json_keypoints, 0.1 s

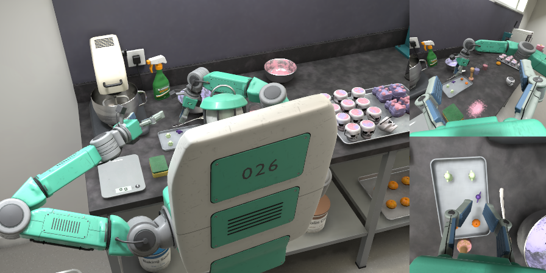R 685 -52 89, 14 35 -93, 92 -38 0, 22. L 395 151 365, 59 -80 -7, -74 -58 36, 116. Base. Camera -920 416 1322, 74 -26 -63, -36 -93 -4
{"right": {"points": [668.3, -93.2, 200.7, 665.8, -43.5, 89.4, 704.7, -59.6, 89.3]}, "left": {"points": [323.9, 246.8, 373.5, 345.1, 111.5, 389.6, 445.2, 189.8, 341.2]}, "base": [0.0, 0.0, 0.000]}

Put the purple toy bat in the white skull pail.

{"right": {"points": [667.2, -97.3, 200.6, 665.1, -47.1, 89.6, 704.1, -63.1, 89.6]}, "left": {"points": [323.4, 241.9, 374.4, 344.8, 106.6, 390.0, 444.8, 185.1, 341.8]}, "base": [-0.6, -1.6, 0.000]}
